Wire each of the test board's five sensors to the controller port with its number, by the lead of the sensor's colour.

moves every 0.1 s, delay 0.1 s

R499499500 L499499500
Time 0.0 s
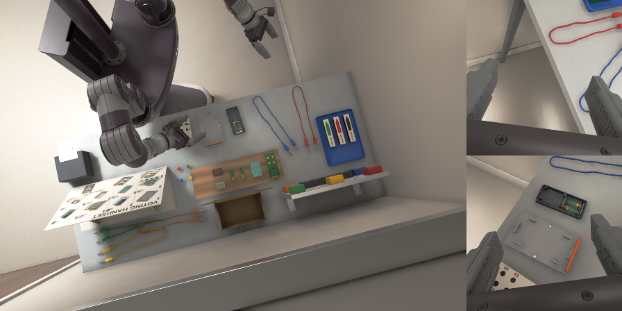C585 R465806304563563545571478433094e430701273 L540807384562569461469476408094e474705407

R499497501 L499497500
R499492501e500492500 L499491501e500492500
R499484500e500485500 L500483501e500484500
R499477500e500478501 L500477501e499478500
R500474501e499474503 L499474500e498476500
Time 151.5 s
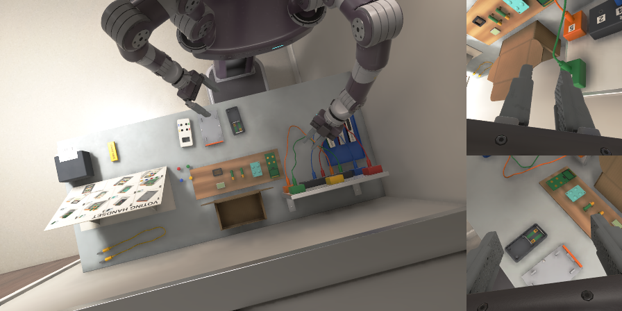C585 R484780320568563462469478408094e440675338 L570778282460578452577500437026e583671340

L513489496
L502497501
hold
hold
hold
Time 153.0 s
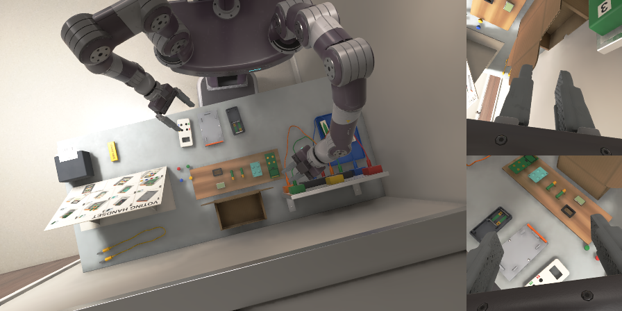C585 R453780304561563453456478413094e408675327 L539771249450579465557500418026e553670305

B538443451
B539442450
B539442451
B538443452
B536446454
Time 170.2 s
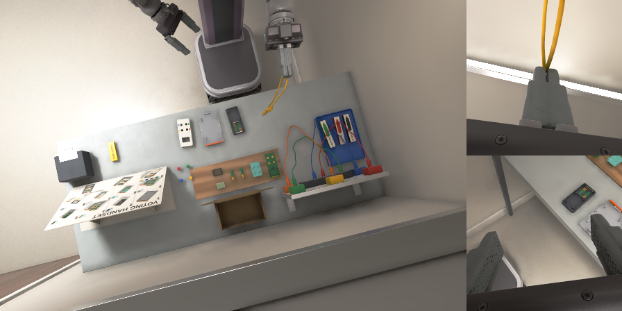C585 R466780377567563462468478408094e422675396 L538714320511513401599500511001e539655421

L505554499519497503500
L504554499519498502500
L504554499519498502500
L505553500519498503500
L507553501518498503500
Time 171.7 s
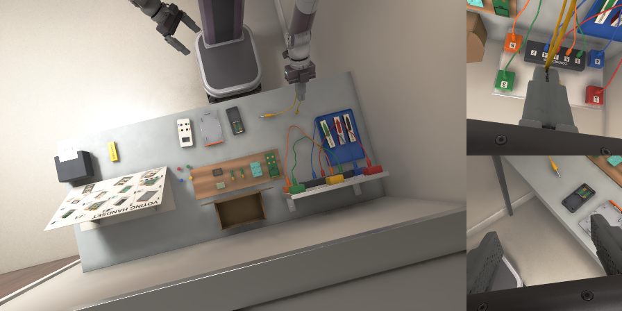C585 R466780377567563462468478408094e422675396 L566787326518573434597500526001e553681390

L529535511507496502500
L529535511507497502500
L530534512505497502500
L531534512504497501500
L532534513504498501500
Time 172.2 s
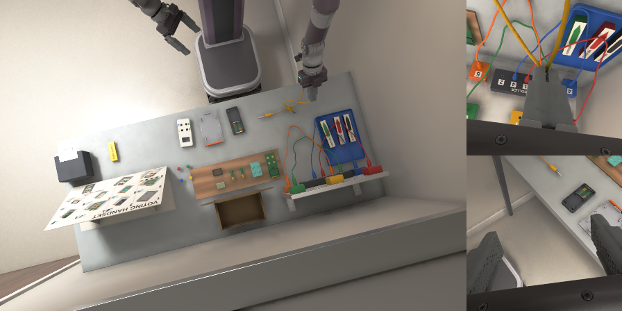C585 R466780377567563462468478408094e422675396 L582806331519580444595500532001e565694385

L532533513
L533533513501499500500
L535533513
L536532514
L535531514
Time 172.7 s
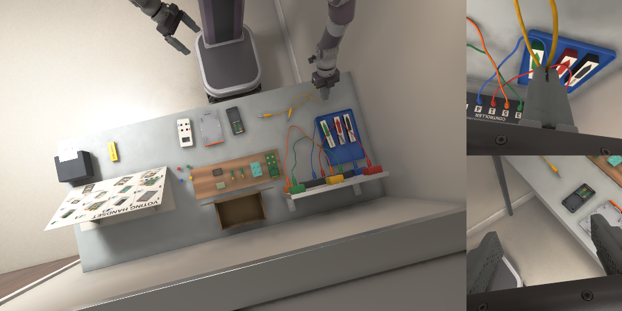C585 R466780377567563462468478408094e422675396 L600825338518582446594500533001e580711386

L534530513
L532529512
L529527511
L526524510
L523521508
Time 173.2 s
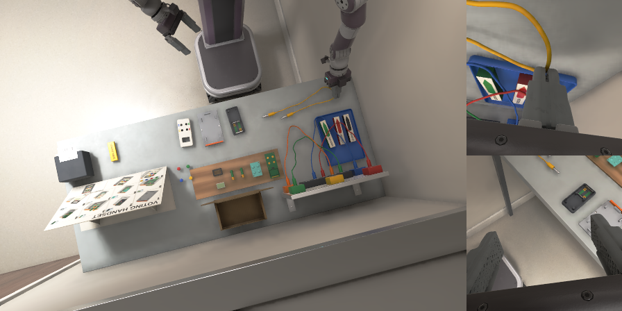C585 R466780377567563462468478408094e422675396 L617841344518582446594500533001e593727392

L518518507500500500525
L510510504
hold
L500499500
L499496500
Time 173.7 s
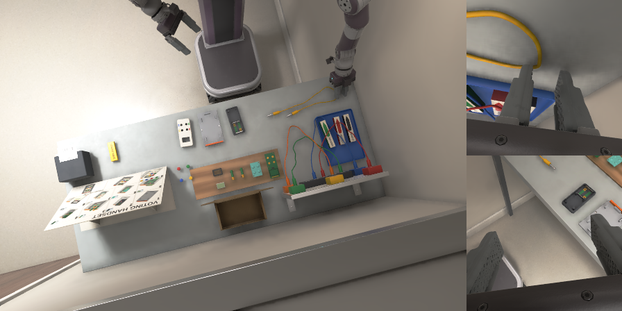C585 R466780377567563462468478408094e422675396 L622846345518582446594501533026e596733394

L499482500
L500466500
L500459501
L499460501
L499475501
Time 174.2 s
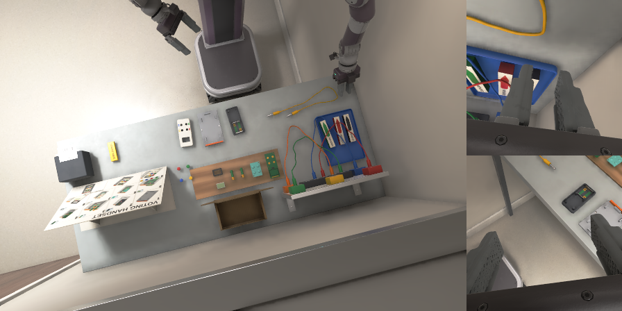C585 R466780377567563462468478408094e422675396 L622831345519582446594500533026e595718394

L499490500
hold
hold
hold
hold
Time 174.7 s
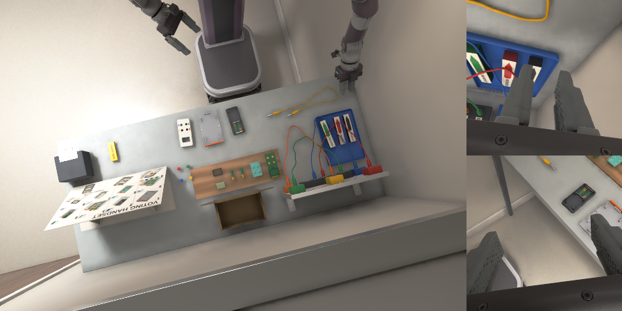C585 R466780377567563462468478408094e422675396 L622829345518582446594500533026e595716394

L499499502
L499499502
hold
hold
L483499512500510500500
L467499523500520500500
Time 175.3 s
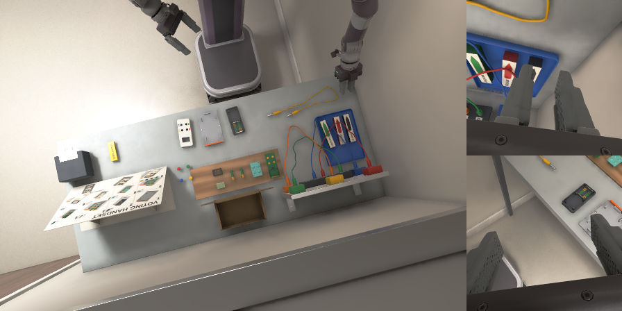C585 R466780377567563462468478408094e422675396 L621829346518582446595500531026e596715395

L460500527501524500500
L459500527501525500500
L458501528500525500500
L458501528500525500500
L458500528500526500500
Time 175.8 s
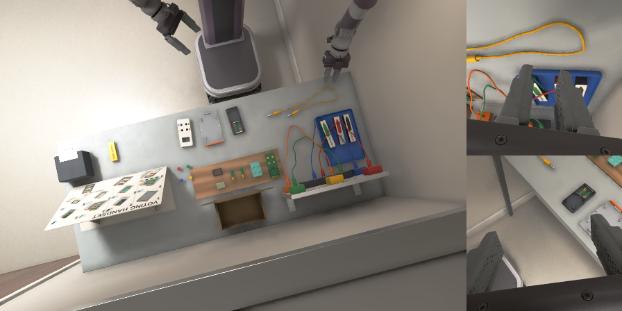C585 R466780377567563462468478408094e422675396 L600829360494583444599500488026e597712399

L458500529501526500500
L459501529501525500500
L459501529501525500500
L459501529501525501500
L459500529500525500500
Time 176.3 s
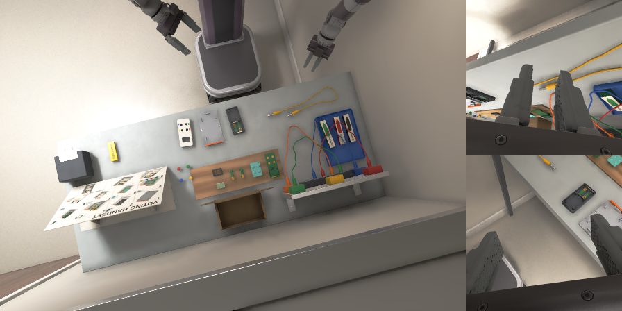C585 R466780377567563462468478408094e422675396 L578829374470584454584499445026e597712401

L459500530500525500500
L459500530501525500500
L460501530501525500500
L463500528500523500500
L477500517500515500500
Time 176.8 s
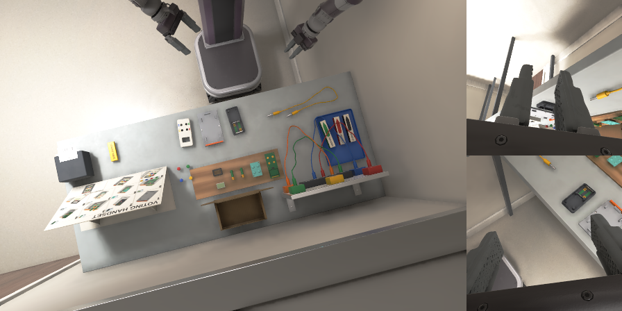C585 R466780377567563462468478408094e422675396 L557830390454584472551500414026e591713398

L491500507
hold
hold
hold
hold
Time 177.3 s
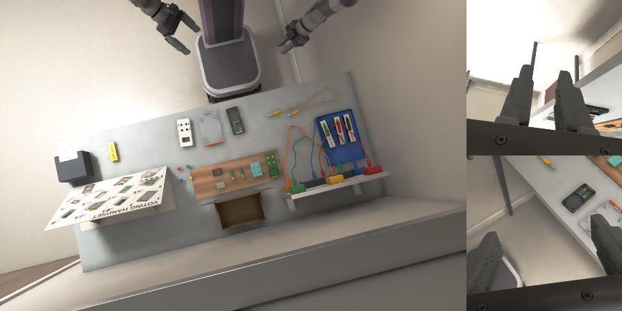C585 R466780377567563462468478408094e422675396 L553830393451584476543500410026e590713398

L500499500
L500500500
L500500500
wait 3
B502501500
B510503501
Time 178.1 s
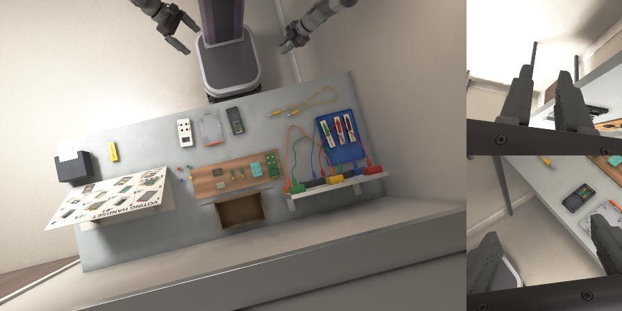C585 R466780377567563462468478408094e422675396 L553830392451584476543500410026e590714397

B522505501
B534507501
B544509501
B553510502
B558511502
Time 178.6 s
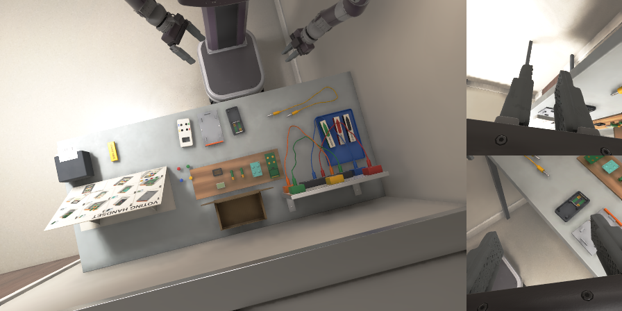C585 R473780363568563462469478408094e431675377 L561830378451584476544499410026e599714380

B561512502
B562513502
B560513502
B556512501
B550510501
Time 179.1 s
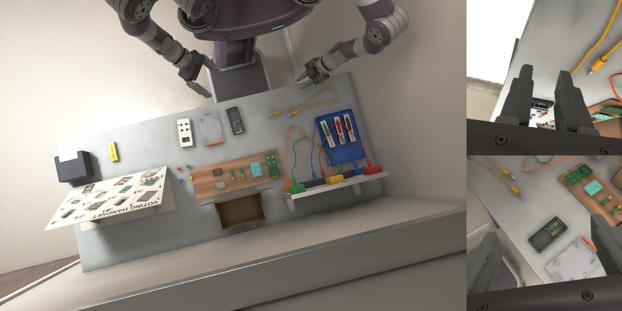C585 R488780332568563463469478407094e445675348 L575830348451584476544500410026e613714351

B542508501
B531506501
B520504501
hold
hold
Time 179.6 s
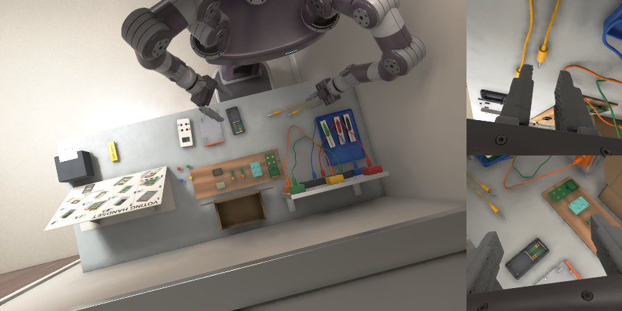C585 R496780315568563463470478407094e451675334 L583830332451584476545500411026e620713338

hold
hold
hold
hold
hold
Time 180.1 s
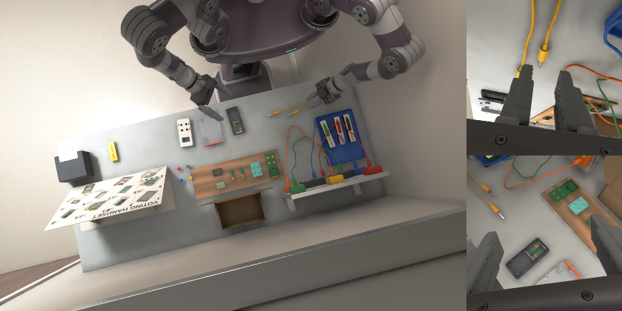C585 R495780316568563463470478407094e451675334 L583830333452584476545500411026e620714338

hold
hold
L489513497
L479528492
L475533491
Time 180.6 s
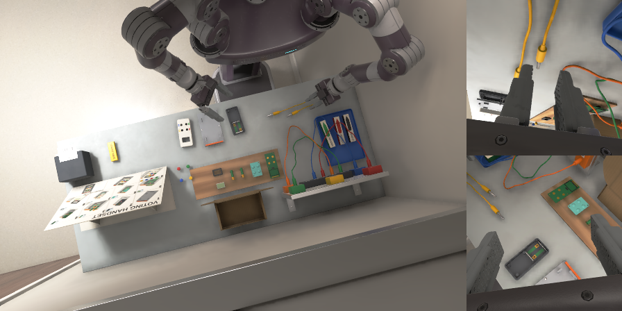C585 R496780316568563463470478407094e451675334 L580834331451584476545500411026e616720335

L477531492500501500500
L483524494
L491516497
L496508500
hold
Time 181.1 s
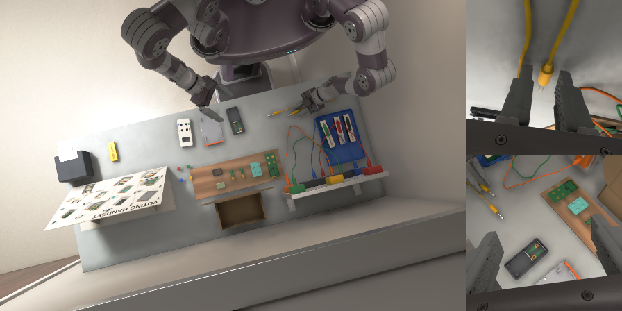C585 R495780316568563463470478407094e451675334 L571847328451584476544500410026e607731330

hold
L500499500500500500474
hold
hold
hold
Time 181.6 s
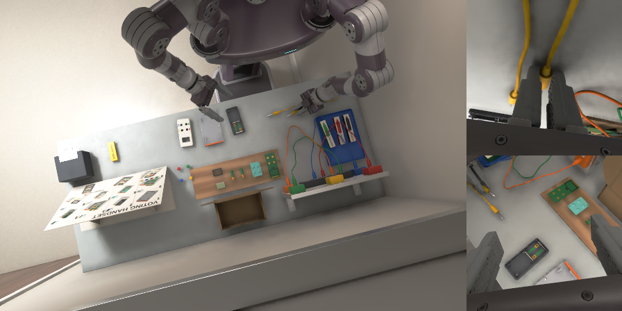C585 R495780316568563463470478407094e451675334 L571847328451584476544500410012e607731330

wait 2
L495480495499493500500
L491461488499487500500
L489455482500483500500
L491457476500479501500
L496462465499474501500
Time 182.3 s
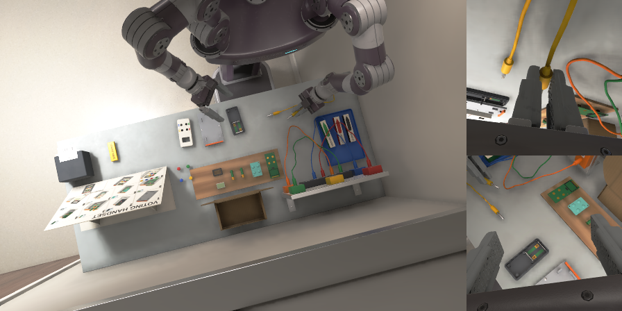C585 R496780316568563463470478407094e451675334 L568833322458584467561500421012e597714327

L502469455499470501500
L505473449499467501500
L507477448499466500500
L510483447499466500500
L512488447499466500500
